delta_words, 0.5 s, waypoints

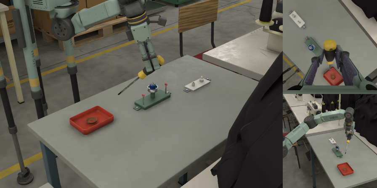R 24 508 1083, 28 96 0, 2 0 -100, 33. Base. Camera 725, -1 50 86, 100 2 0

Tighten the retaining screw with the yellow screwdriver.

R down 90 near 70 tipnear 8 ccw 30 tipleft 26 close 33 B500500500
